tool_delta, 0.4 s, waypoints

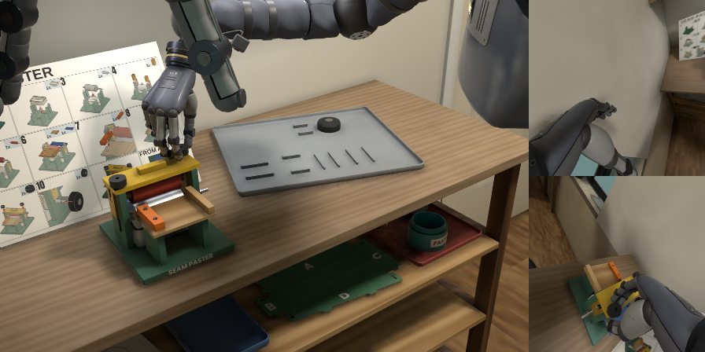R -164 470 966, 0 100 1, -40 1 -91, 29, tips 15 25 124, 23 69 126, 6 68 125, -10 39 65, -21 39 59. L -81 105 286, 0 100 0, 99 0 -12, 96, tips 15 12 123, 21 -106 124, 4 -106 125, -13 -107 122, -28 -104 102. Base. Camera 619, -2 48 88, 100 4 0

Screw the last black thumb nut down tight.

R499501499499500424499t500499500i500500500m500500500r500501500l500500499 L500500500 B500500500
